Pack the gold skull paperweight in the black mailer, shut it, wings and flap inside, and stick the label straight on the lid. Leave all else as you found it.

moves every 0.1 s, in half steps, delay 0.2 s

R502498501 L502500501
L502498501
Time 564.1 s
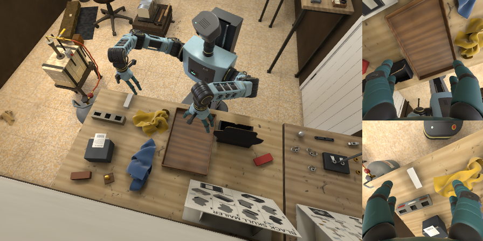C564 R426721412500600500581500442112t519434631i519566631m481566631r481434631e433700480 L519706349500600500419500559112t519566631i519434631m481434631r481566631e577687384

R502492501e499494497 L502492501e496494500
R501484503e499486497 L502484504e498486499
R501474503e501476498 L502474504e498476499
R502468504e501468498 L502468504e498468499
R503458502e501460498 L502460501e497460498
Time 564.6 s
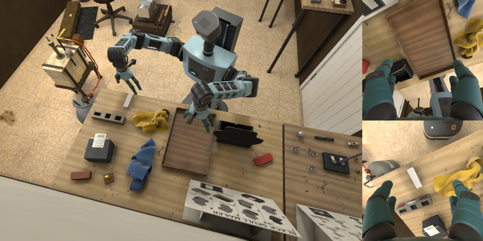C564 R425718412500600500581500441112t519434631i519566631m481566631r481434631e433698480 L519704349500600500419500559112t519566631i519434631m481434631r481566631e577685384

R502452501e502452497 L502452501e496454500
R502444501e503448495 L502444501e492450502
R502436501e505446491 L502436501e486448504
R502438501e504446493 L501438503e489448503
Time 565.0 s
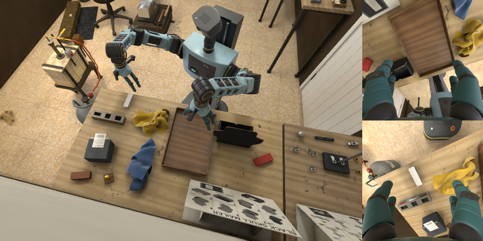C564 R426710412500600500581500441112t519434631i519566631m481566631r481434631e434690480 L519696349500600500419500559112t519566631i519434631m481434631r481566631e577677384

R502444501e502448497 L501444503e494450499
R501446503e501448498 L502448501e496450500
R501448503e501450498 L502448501e496450500
R502448501e502450497 L502446504e496450500
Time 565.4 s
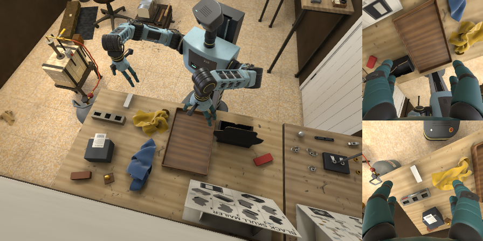C564 R426701412500600500581500441112t519434631i519566631m481566631r481434631e434680480 L519686349500600500419500558112t519566631i519434631m481434631r481566631e576667384

R502450501e499450497 L502450504e498452499
R503448502e499450497 L503450502e497452498
R502450504e499452497 L502452501e497452498
R501448503e502450497 L502448501e496450500
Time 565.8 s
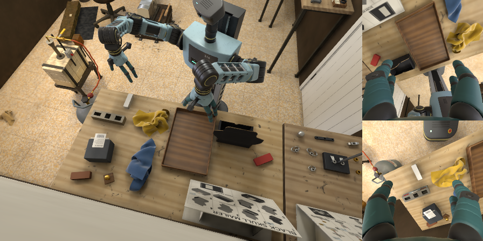C564 R426691412500600500581500441112t519434631i519566631m481566631r481434631e434671480 L519676349500600500419500559112t519566631i519434631m481434631r481566631e576658384

R501450503e501450498 L501450503e497452498
R502446501e502448497 L501446503e495450501
R503448502e500450496 L503448502e496450500
R503450502e500450496 L503450502e497452498
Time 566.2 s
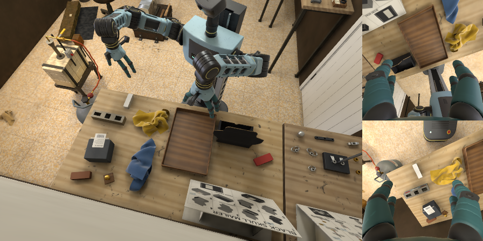C564 R425681412500600500581500441112t519434631i519566631m481566631r481434631e434662480 L519667349500600500419500559112t519566631i519434631m481434631r481566631e576649384

R502452501e499452497 L503452502e498454496
R502448501e502450497 L501448503e496452500
R502448501e500450496 L501448503e496450500
R502446504e502448497 L501446503e496450500
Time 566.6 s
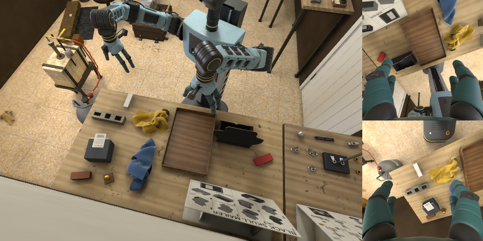C564 R426674412500600500581500441112t519434631i519566631m481566631r481434631e434653480 L519659349500600500419500558112t519566631i519434631m481434631r481566631e576640384

R502446504e502448497 L503446502e495448501
R501448503e502450497 L503448502e496450500
R502448501e500450496 L503448502e496452500
R502448501e500450496 L502448501e496452500
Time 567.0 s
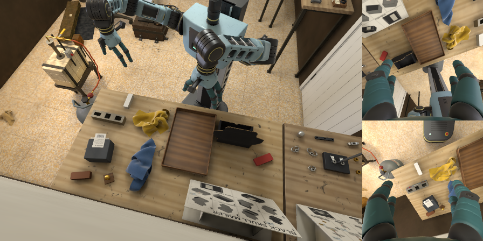C564 R426663412500600500581500441112t519434631i519566631m481566631r481434631e434643480 L519648349500600500419500559112t519566631i519434631m481434631r481566631e576630384

R503448502e500450496 L502448501e496450500
R502448504e499450497 L501450503e497452498
R502448504e502448497 L502448504e497450498
R502450501e502450497 L502450504e497452498
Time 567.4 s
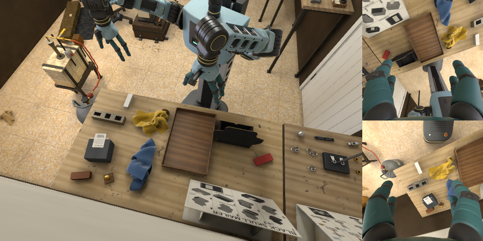C564 R426654412500600500581500441112t519434631i519566631m481566631r481434631e434634480 L519639349500600500419500559112t519566631i519434631m481434631r481566631e576621384

R502450501e502450497 L503450502e497452498
R502448501e500450496 L503450502e497452498
R503446502e500450496 L502448501e496450500
R502448504e500450496 L501448503e496450500
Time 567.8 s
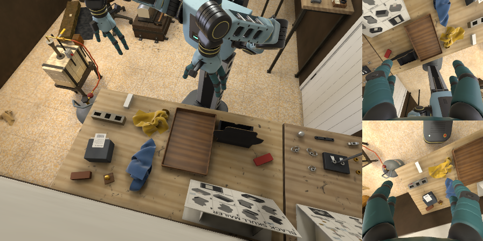C564 R425646412500600500581500441112t519434631i519566631m481566631r481434631e434625480 L519631349500600500419500558112t519566631i519434631m481434631r481566631e576612384

R502450504e499450497 L502450504e496450500
R501454503e498452499 L502454504e499452497
R502462501e497456501 L502462504e503454495
R503470502e498466499 L502470501e502466497
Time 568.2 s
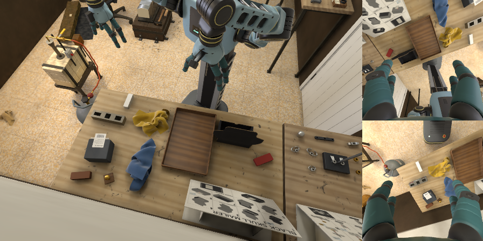C564 R425637412500600500581500441112t519434631i519566631m481566631r481434631e434616480 L519622349500600500419500559112t519566631i519434631m481434631r481566631e577603384

R503480502e499478497 L503478502e499478497
R501488503 Le496490500
R501494503
hold
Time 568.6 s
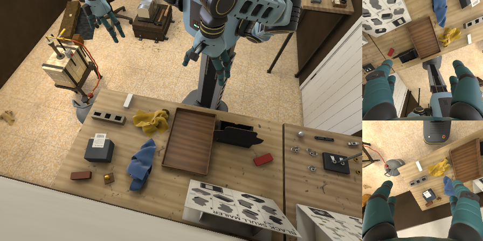C564 R426632412500600500581500442112t519434631i519566631m481566631r481434631e433611481 L519617349500600500419500559112t519566631i519434631m481434631r481566631e578598384

R503496502
hold
hold
hold
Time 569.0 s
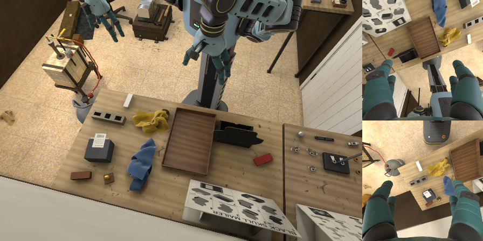C564 R426632412500600500581500441112t519434631i519566631m481566631r481434631e433611480 L519617349500600500419500559112t519566631i519434631m481434631r481566631e578598384

B500499503
B501498511
B503495522
B504493533
L500500500 B505491542
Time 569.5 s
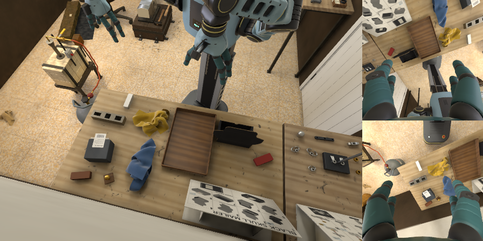C564 R427632409500600500583500444112t519434631i519566631m481566631r481434631e432611477 L523617348500600500417500556112t519566631i519434631m481434631r481566631e580598385

B506490550
B508488558
B509487565
B509485571
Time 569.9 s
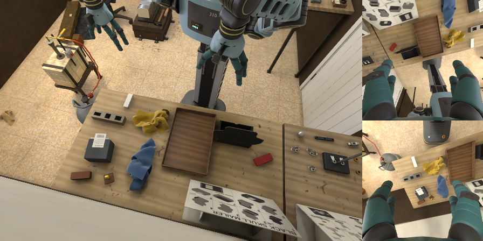C564 R434632391500600500590500457112t519434631i519566631m481566631r481434631e429611460 L537617346500600500410500543112t519566631i519434631m481434631r481566631e588598391

B509485574
B510484577
B510484578
B510484578
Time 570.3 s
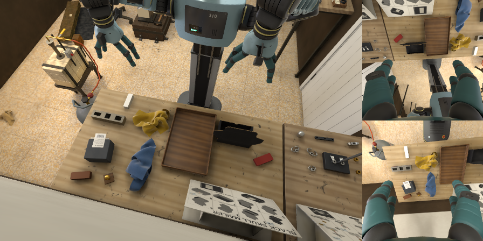C564 R447632371500600500597500476112t519434631i519566631m481566631r481434631e429611434 L557617347500600500403500524112t519566631i519434631m481434631r481566631e600598403

B510485576
B510485573
B509486569
B508487563
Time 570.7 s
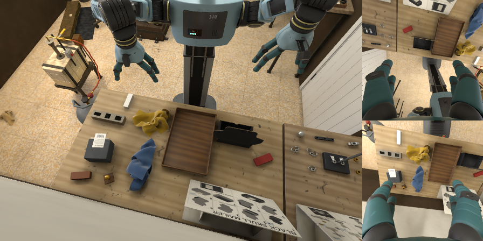C564 R467632351500600500600500500112t519434631i519566631m481566631r481434631e435611408 L580617353500600500400500500112t519566631i519434631m481434631r481566631e608598418

B507488556
B506490548
B505492539
B503494529
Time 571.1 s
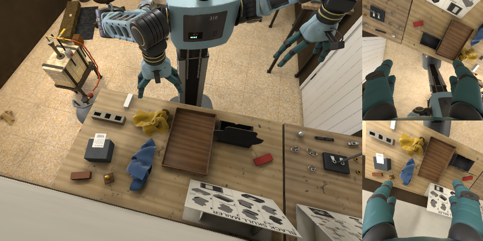C564 R486632338500600500598500518112t519434631i519566631m481566631r481434631e443611389 L597617362500600500402500482112t519566631i519434631m481434631r481566631e612598430

B502496519
B501498508
hold
hold
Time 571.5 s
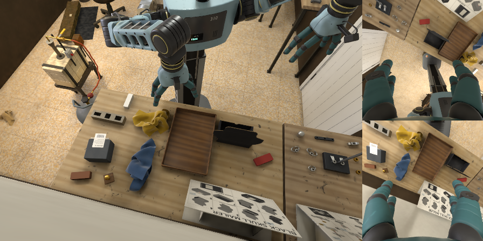C564 R495632334500600500597500526112t519434631i519566631m481566631r481434631e447611383 L603617367500600500403500474112t519566631i519434631m481434631r481566631e613598434

hold
hold
hold
R510522492501498491500t500509500i500491500m500491500r500509500e496504500
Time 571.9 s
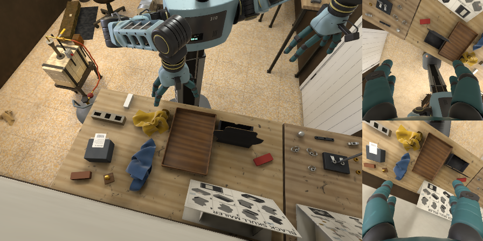C564 R495632334500600500597500526112t519434631i519566631m481566631r481434631e447611383 L603617367500600500403500474112t519566631i519434631m481434631r481566631e613598434

R523548481498498480500t500512500i500488500m500488500r500512500e484516495
R542582464498494464500t500511500i500489500m500489500r500511500e476540486
R559606451496490447500t500511499i500490499m500490499r500510499
R576614445494488431500t500511500i500489500m500489500r500511500
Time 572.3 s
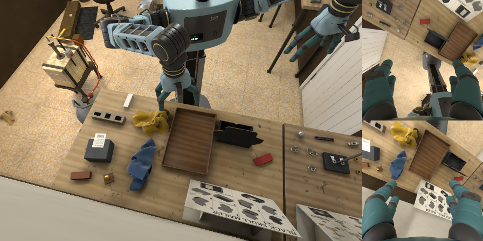C564 R499639331510599500596490527094t519445631i519556632m481556632r481444632e445614383 L603617367500600500403500474112t519566631i519434631m481434631r481566631e613598434

R583610444490488418500t500511500i500489500m500489500r500511500
R580594442482490408500t500503500i500495500m500495500r500505500
R568574440476498403500t500514499i500478499m500478499r500522499
R538552427466512404500t500503500i500496500m500496500r500504500
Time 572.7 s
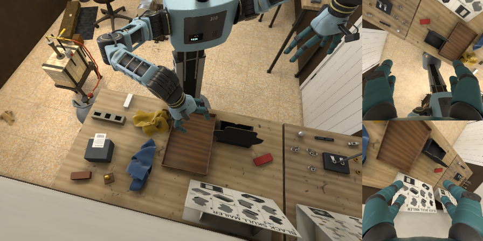C564 R516660319559581497576446537072t519456631i519545631m481545631r481455631e437630379 L603617366500600500403500474112t519566631i519434631m481434631r481566631e613598434

R503538411460526410500t500512499i500483498m500483498r500517498
R461532396456542425500t500496500i500505500m500505500r500495500
R427534390455554442500
R399540395460562461500
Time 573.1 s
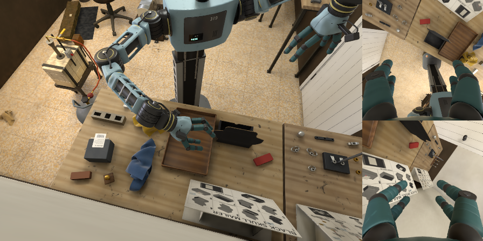C564 R519666305587543476549424543051t519465631i519532631m481532631r481468631e428648382 L603617367500600500403500474112t519566631i519434631m481434631r481566631e613598434

R384548405466564478500
R373554419476564493500
R370560433482562503500
R366566447488558512500
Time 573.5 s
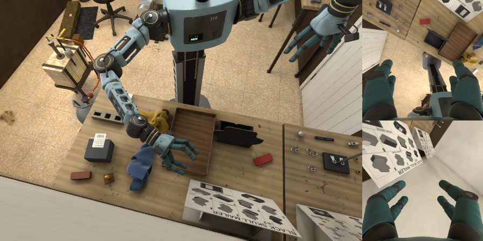C564 R500674286577520439552425540064t519459631i519540631m481540631r481460631e422659388 L603617366500600500403500474112t519566631i519434631m481434631r481566631e613598434

R366570459493554517500
R367574471499552522500
R368578481504550525500
R363582492509546528500
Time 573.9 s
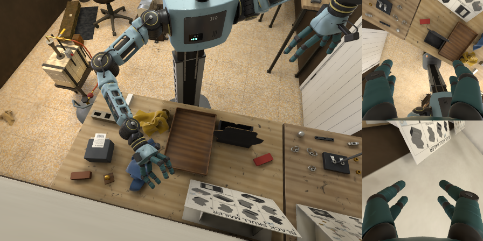C564 R473688276547523415571433521065t519459631i519540631m481540631r481460631e418658392 L603617366500600500403500474112t519566631i519434631m481434631r481566631e613598434

R359584503514544531500
R361586516519542534500
R365588525525540536500e503466495
R371588538530536536500e501480498 Le497500498
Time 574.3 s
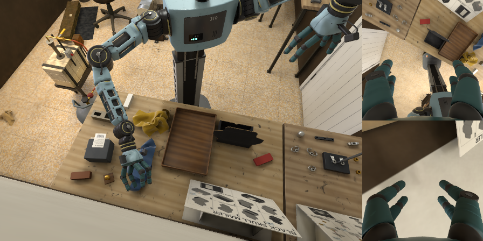C564 R452702276523535409583445500065t519459631i519540631m481540631r481460631e416649392 L603617366500600500403500474112t519566631i519434631m481434631r481566631e613598434

R377590549534530536500e497490501
R383590561540526535500e496496502
R389588572543524534500e494504506
R396588583546520532500e490508513
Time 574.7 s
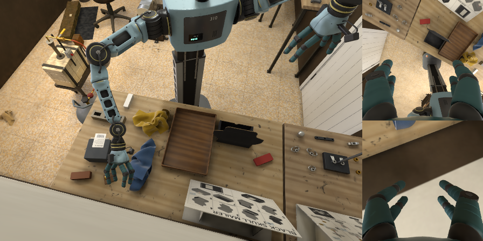C564 R426720285493556417591469472065t519459631i519540631m481540631r481460631e415647393 L603617366500600500403500474112t519566631i519434631m481434631r481566631e613598434

R406584589548516528500e488516516
R425570581544512523500e491520511
R444552564536508518500e494518510
R468530539522504510500
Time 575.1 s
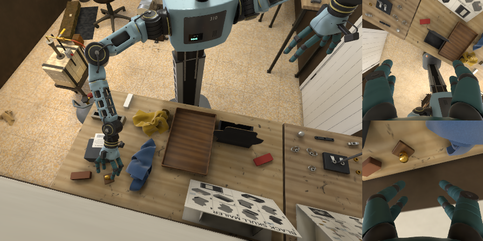C564 R409735299476573436591494459065t519459631i519540631m481540631r481460631e413649396 L603617366500600500403500474112t519566631i519434631m481434631r481566631e613598434

R486512520511502504500
hold
hold
hold
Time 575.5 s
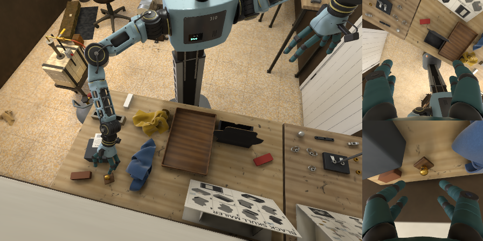C564 R406738303473577442591500458065t519459631i519540631m481540631r481460631e412651397 L603617366500600500403500474112t519566631i519434631m481434631r481566631e613598434

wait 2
R502496504
R502494504
hold
R502496504
hold
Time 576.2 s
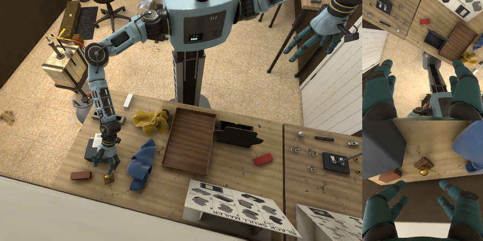C564 R406738303473577442590500457065t519459631i519540631m481540631r481460631e412651397 L603617366500600500403500474112t519566631i519434631m481434631r481566631e613598434

hold
R499508495500502500500t500511500i500490500m500490500r500510500
R496520484t500509500i500487499m500487499r500513499e521522475
R491534472500506500500t500504500i500497500m500497500r500503500
R489544463499506502500t500502500i500498500m500498500r500502500
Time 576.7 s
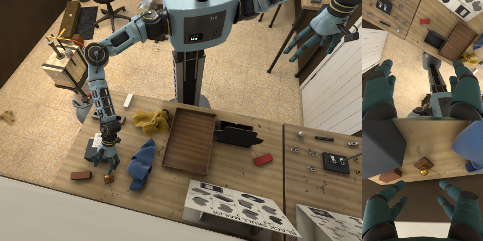C564 R406739302472577442590500457056t519464631i519536632m481536632r481464632e413652395 L603617367500600500403500474112t519566631i519434631m481434631r481566631e613598434

R491548464499506502500t500514497i500481495m500481495r500519495e554552455
R492546470t500503500i500497500m500497500r500503500
R492544479t500509498i500486497m500486497r500514497
R491540483t500495501i500508501m500508501r500492501
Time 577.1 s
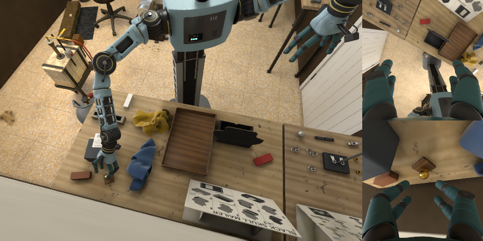C564 R404747295470577443589500454035t519474630i519525630m481525630r481475630e422660388 L603617366500600500403500474112t519566631i519434631m481434631r481566631e613598434

R494532490t500496501
R497524494
R498512496i500504501m500504501r500496501
R500504500
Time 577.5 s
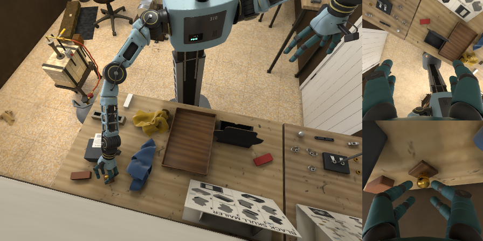C564 R402754292470577443589500454042t519471631i519529630m481529630r481472630e429667385 L603617366500600500403500474112t519566631i519434631m481434631r481566631e613598434

hold
hold
hold
hold
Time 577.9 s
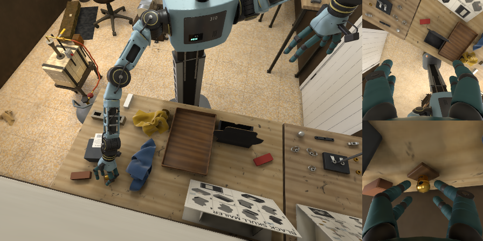C564 R402755291470577443589500454044t519470631i519530631m481530631r481470631e431669385 L603617366500600500403500474112t519566631i519434631m481434631r481566631e613598434

hold
R504496505
hold
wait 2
Rt500506500i500494500m500494500r500506500 Lt500494500i500506500m500506500r500494500
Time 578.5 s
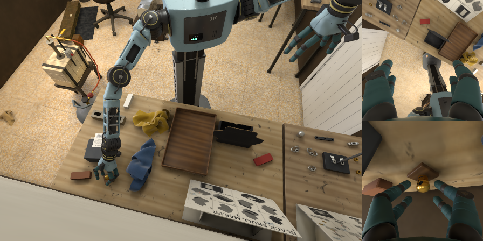C564 R402755291470577443589500454044t519470631i519530631m481530631r481470631e431669385 L603617366500600500403500474112t519566631i519434631m481434631r481566631e613598434

Rt500512500i500488500m500488500r500512500 Lt500488500i500512500m500512500r500488500
Rt500512500i500488500m500488500r500512500 Lt500488500i500512500m500512500r500488500
Rt500503499i500495499m500495499r500505499 Lt500489500i500511500m500511500r500489500
Rt500513496i500480493m500480493r500520493 Lt500489500i500511500m500511500r500489500
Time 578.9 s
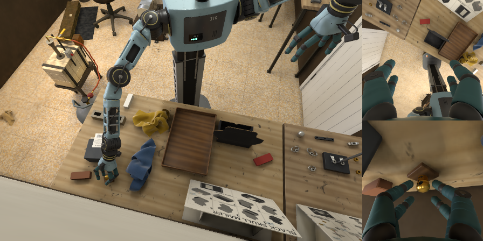C564 R402755292470577443589500454024t519481631i519520631m481520631r481480631e431669385 L603617366500600500403500474093t519554631i519445631m481445631r481555631e613598434

Rt500522490i500467483m500468483r500532483 Lt500489500i500511500m500511500r500489500
Rt500521491i500470484m500471485r500529485 Lt500489500i500511500m500511500r500489500
Rt500521491i500470485m500483491r500517491 Lt500489500i500511500m500511500r500489500
Rt500519492i500471486m500486493r500514493 Lt500489500i500511500m500511500r500489500
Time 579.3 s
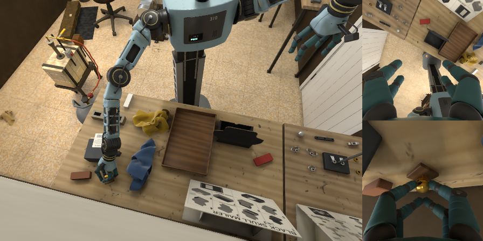C564 R402756291470577443589500454019t519483630i519518630m481505626r481495626e431669385 L603617366500600500403500474068t519541631i519457631m481457631r481543631e613598434

Rt500518493i500472487m500487493r500513493 Lt500488500i500511500m500511500r500489500
Ri500473488m500487494r500512494 Lt500490500i500512500m500512500r500488500
Rt500517494i500474488m500488494 Lt500495500i500505500m500505500r500495500
Rt500516494m500489494r500511494 Lt500497500i500506500m500506500r500494500
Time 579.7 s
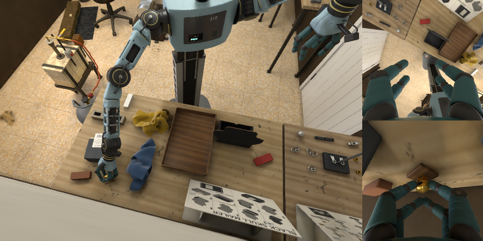C564 R402755291470577443589500454019t519483630i519518631m481506626r481495626e431669385 L603617366500600500403500474045t519529631i519468632m481468632r481532632e613598434

Rt500515494i500475489m500490495r500511495 Lt500496499i500504499m500504499r500496499
R501494505i500476490m500491495r500510495 L502502504t500492498i500511497m500511497r500489497
R501486505t500514495i500477491m500491496r500509496 L501510503500506500500t500499500i500502500m500502500r500498500
R501476505m500492496 L497520501500512500500t500502500
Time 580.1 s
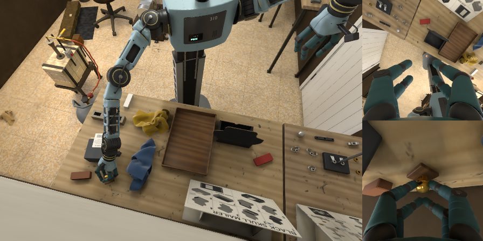C564 R402755292470577443589500454019t519483630i519518631m481506627r481494627e431669385 L603617366500600500403500474030t519522630i519476630m481476630r481524630e613598434

R503456506i500478491r500508496 L494538499500522500500t500504501i500497501m500497501r500503501
R506438510t500513495m500492496 L493552496500532500500
R515422525 L491562495499538502500
R527414541 L492564493499538502500
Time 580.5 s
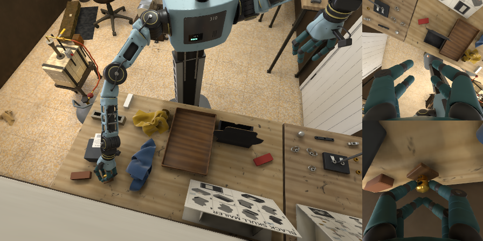C564 R402749292470576443588500453019t519483630i519518631m481506627r481494627e425663386 L602623365501600501401501486035t519526631i519474631m481474631r481526631e616600434

R553416556501496498500i500479491m500493496r500507496 L491566492499538502500
R581424568501490498500 L490564494499538502500
R607436574500486500500m500493497r500507497 L490566494499540502500
R627448576498482499500 L491566492500540500500
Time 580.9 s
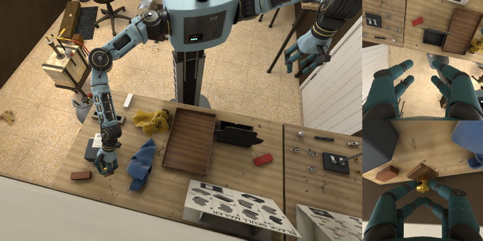C564 R410735301471577443590500455019t519483630i519518631m481506627r481494627e413652396 L600635363500600500400500510036t519526631i519474631m481474631r481526631e620604434

R636458577498480499500e476486533 L492566490500538500500
R640466577500478500500e488488516 L492566490499538502500
R643478576500476500500 L491566492499538502500
R646486578503476499500 L490566494499538502500
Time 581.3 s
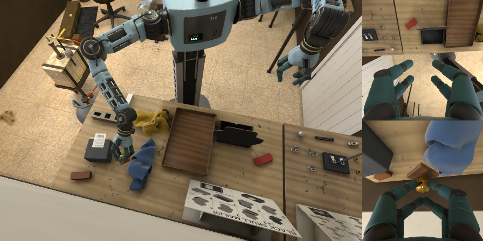C564 R436727316479576439595500468019t519483630i519518631m481506627r481494627e407650404 L597648361500600501407500537036t519526631i519474631m481474631r481526631e623608432

R646492578503474499500t500512496i500480492m500494497r500506497 L491564492498538499500e506520490
R647494577501474498500 L491564492497540501500
R647494577500474500500 L491564492499540502500
R647494577500474500500e547504439 L491566492499538502500
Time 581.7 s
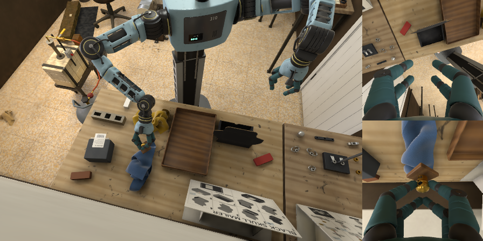C564 R462725329488576436598500482019t519483630i519518631m481506627r481494627e409650401 L595660359500600500419500558036t519526631i519474631m481474631r481526631e625612430

R646494578500474500500i500481492e558502432 L489566491500538500500
R646494578501476498500t500511496m500495497 L489566491500538500500
R646494578503476499500r500505497 L488564493499540502500
R645494577503474499500 L490564494499540502500
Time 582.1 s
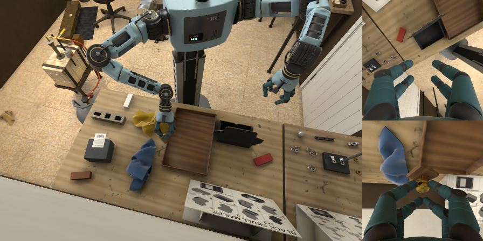C564 R488724342498576435600500497019t519483630i519518631m481506627r481494627e418651390 L593672357500600501435500576036t519526631i519474631m481474631r481526631e625617427

R645494577500474500500e608518431 L491564492497538501500
R643494576500474500500t500512496i500480492m500493497r500507497e620518438 L489564491498538499500
R643494576500474500500t500513496i500479491e628518447 L489566491500538500500
R639494574501476498500t500513495m500492496r500508496e629522462 L488562493500538500500
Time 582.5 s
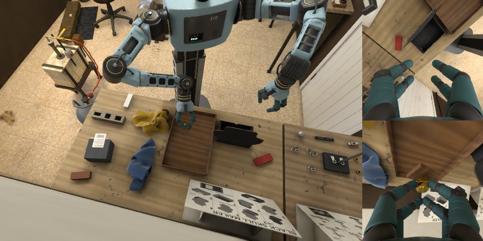C564 R514723356508576436599501513019t519483630i519518631m481506627r481494627e437654377 L591684355500600500455500589036t519526631i519474631m481474631r481526631e625622424

R619492565501480498500e612516475 L490554494499532502500
R591494551501484498500t500512496i500480492m500494497r500506497 L492540498497524501500
R552496530 L496522500497514501500
R521498515
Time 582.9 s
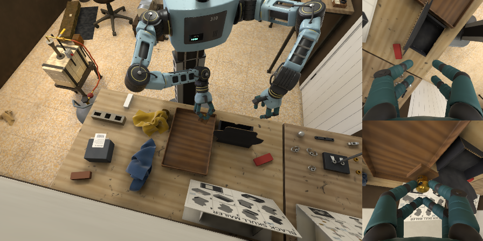C564 R535723366515577438597501524019t519483630i519518631m481506627r481494627e458657372 L590694353500600500472500596036t519526631i519474631m481474631r481526631e625627421

Rt500511496i500481492m500495498r500505498 L496502502500502500500
L496500502
R497498501500498500500t500510496i500482493r500504498
Rm500496498
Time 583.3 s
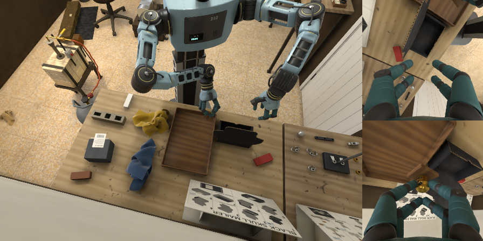C564 R536723367516577438597500525019t519483631i519518631m481506627r481494627e461658372 L590694353500600500474500597036t519526631i519474631m481474631r481526631e625627421

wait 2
Rt500511496i500481492m500495497r500505497
R497500501 L498498503
R496500500 L498496503
Rt500512496i501479491m500493497r500507497
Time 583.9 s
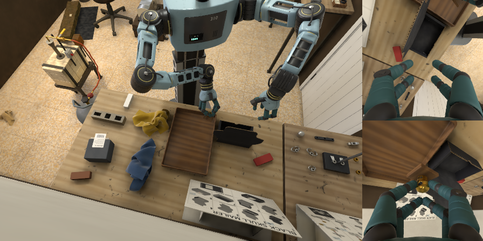C564 R536723367516577438597500526019t519483630i519518631m481506627r481494627e461658372 L590694353500600500474500597036t519526631i519474631m481474631r481526631e625627421

R496500502m500492497r500508497
Ri501478491
Ri501479491
Ri501480492m500493497r500507497
